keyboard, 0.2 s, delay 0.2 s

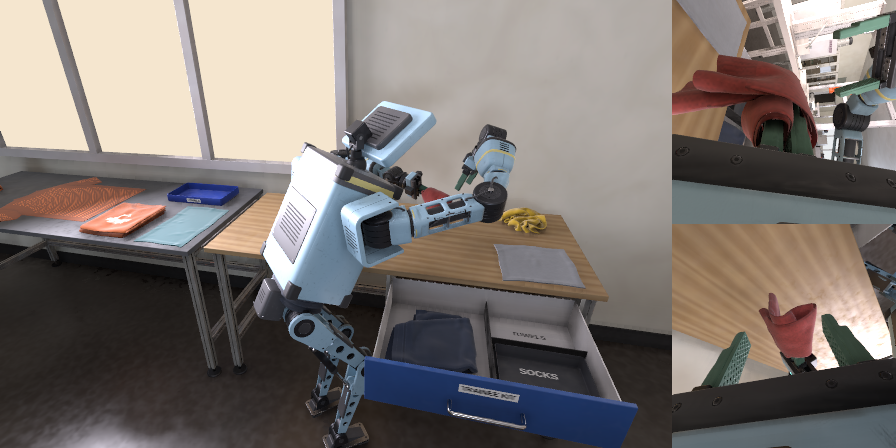R 473 520 1386, -29 92 26, -69 -1 -73, 80. L 382 597 1471, 70 18 -69, -18 -89 -41, 4. Base. Camera 1031, -1 44 90, 100 3 0

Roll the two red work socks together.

L> r2 w2 i5 e1 l7 x4
